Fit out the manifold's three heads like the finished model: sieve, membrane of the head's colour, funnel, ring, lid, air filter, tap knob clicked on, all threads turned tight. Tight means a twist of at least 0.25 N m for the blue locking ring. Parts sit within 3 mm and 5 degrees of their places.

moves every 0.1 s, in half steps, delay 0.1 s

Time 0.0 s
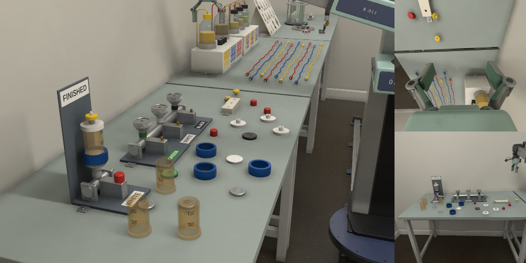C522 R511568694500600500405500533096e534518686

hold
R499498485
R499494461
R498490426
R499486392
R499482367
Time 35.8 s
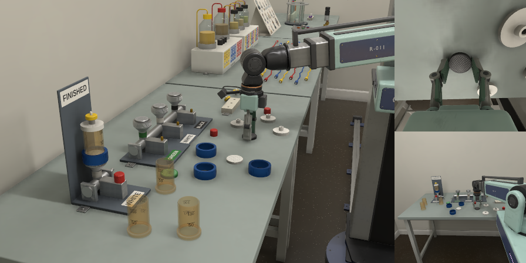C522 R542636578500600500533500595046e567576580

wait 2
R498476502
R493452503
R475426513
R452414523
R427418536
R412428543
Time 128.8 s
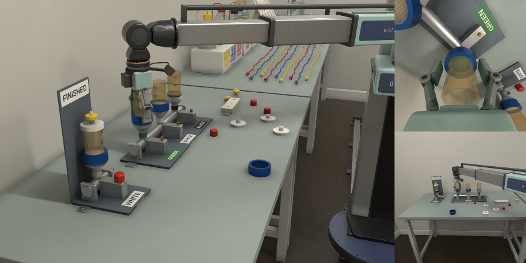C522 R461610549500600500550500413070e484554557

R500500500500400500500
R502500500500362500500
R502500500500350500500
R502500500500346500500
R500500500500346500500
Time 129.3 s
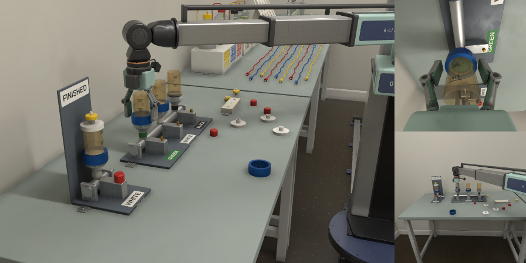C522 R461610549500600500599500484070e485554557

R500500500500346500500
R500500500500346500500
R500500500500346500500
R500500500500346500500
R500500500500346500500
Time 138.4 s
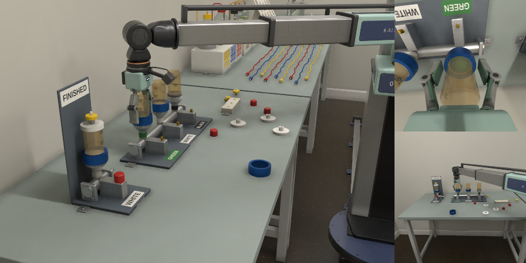C522 R461611549500600500484500401068e485555557

R500500500500442500500
hold
hold
hold
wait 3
R500500500500550500500
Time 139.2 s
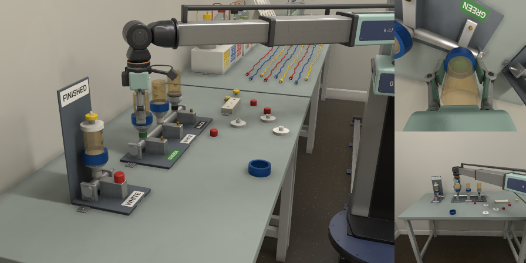C522 R461611549500600500509500400058e485555557

R500500500500600500500
R500500500500638500500
R500500500500650500500
R500500500500654500500
R498500500500654500500
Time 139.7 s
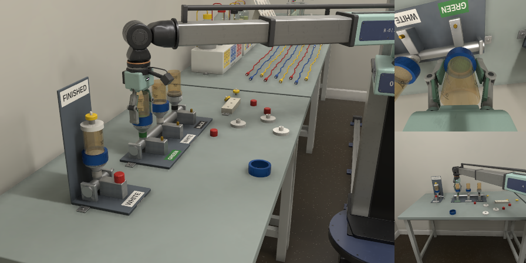C522 R461611549500600500437500423058e485555557

R498500498500654500500
R498500498500654500500
R498500498500654500500
R496500497500654500500
R496500497500654500500
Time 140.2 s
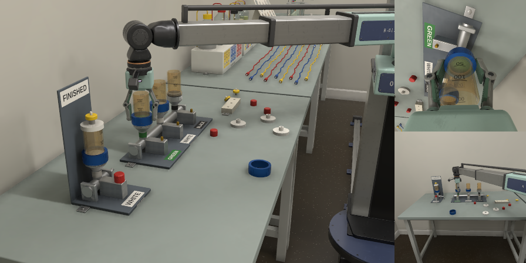C522 R462611549500600500403500524058e485555557

R496500497500654500500
R496500497500654502500
R494500499500654502500
R494500499500654502500
R494500499502654502500
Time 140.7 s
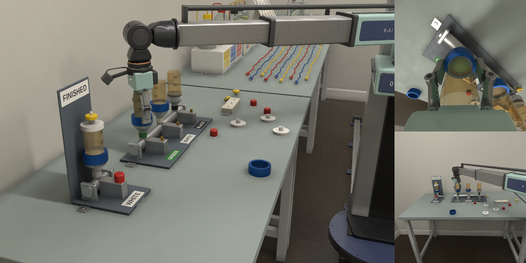C522 R462611549501600500479500598058e485555557

R494500499502654500500
R494500499502654500500
R496500501502654500500
R496500501502654502500
R496500501502654502500
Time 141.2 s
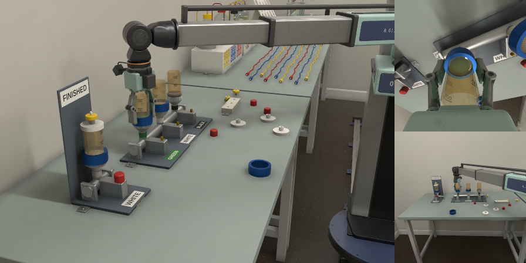C522 R462611549501600500579500561058e485555557

R496500501502654502500
R496500501500654500500
R498500502500654502500
R498500502500654502500
R498500502500646500511
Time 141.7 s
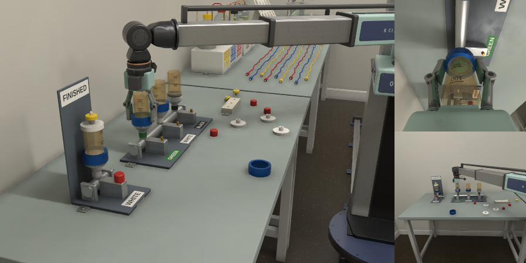C522 R461611549501600500589499455058e485555557

R498500502502604500500
R498498502502558500500
hold
hold
hold
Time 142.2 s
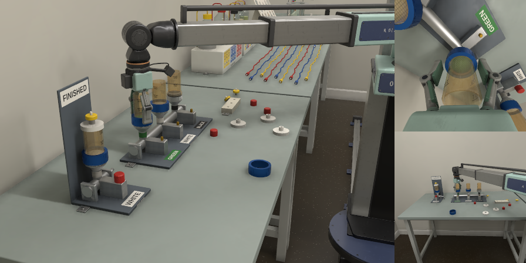C522 R461611549500600500550500413070e484555557

hold
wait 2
R500502500500450500500
R500500500500402500500
R500500500500364500500
R500500500498352500500
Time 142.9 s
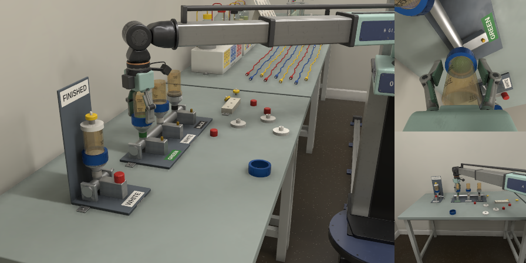C522 R461611549500600500582500443070e485555557

R500500500498350500500
R500500500500348500500
R500500500500348500500
R500500500500348500500
R500500500500350498500
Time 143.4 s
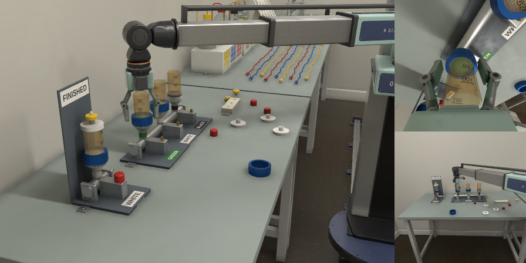C522 R461611549500600500588500547070e485555557

R500500500500350500500
R500500500500348500500
R500500500500348500500
R500500500500348500500
R500500500500348500500
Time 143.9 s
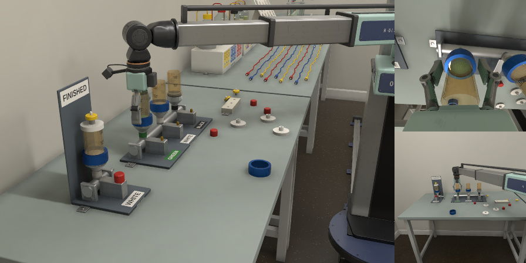C522 R461611549500600500497500600070e485555557

R500500500500348500500
R500500500500356500484
R500500500500398500500
R500500500500444500500
hold
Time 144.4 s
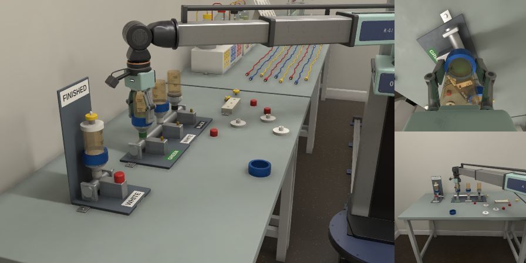C522 R461611549500600500421500562058e485555557

hold
hold
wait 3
R500502502502540500500
R500502502502580500500
R500502502502612500500
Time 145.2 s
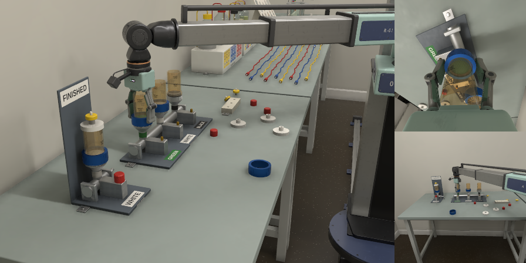C522 R461611549500600500426500567058e485555557

R500502502502622500500
R500502502502624500500
R500502502502624500500
R500502502502624500500
R500502500502620500500
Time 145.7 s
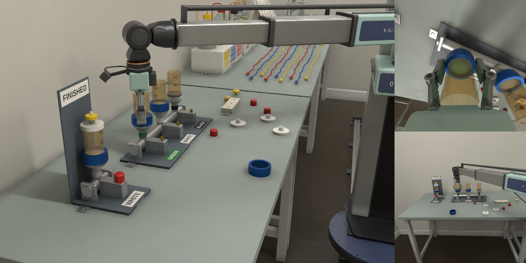C522 R461611549500600500505500600058e485555557

R500502500502600500500
R500502500500578500500
R500500500500560500500
R500500498500554500500
R500500498500552500500
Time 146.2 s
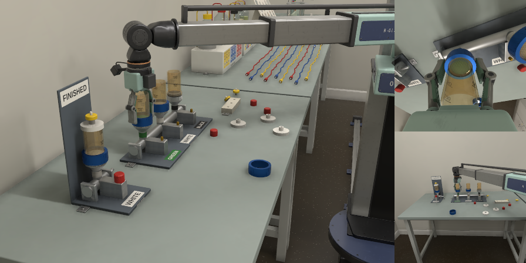C522 R461611549500600500564500577058e485555557

R498500498500552500500
R498500498500550500500
R498500498500550500500
R498500498500550500500
R498500498500552500500
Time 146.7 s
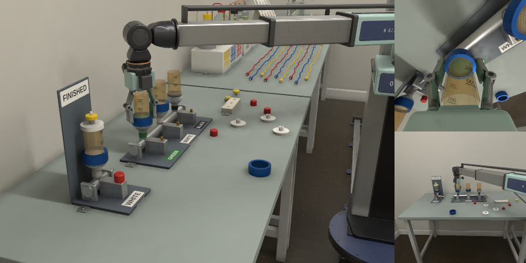C522 R461611549500600500588500548058e485555557

R500500500500494500500
hold
hold
hold
hold
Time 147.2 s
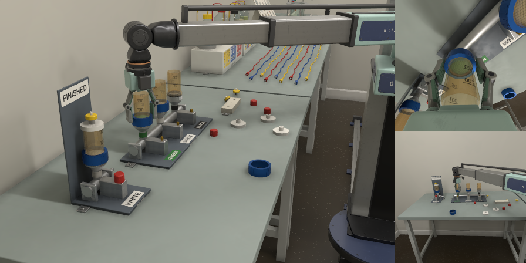C522 R461611549500600500589500547059e485555557

R500500500500514500500
R500500500500528500500
R500500500500528500500
hold
R500500500500508500500
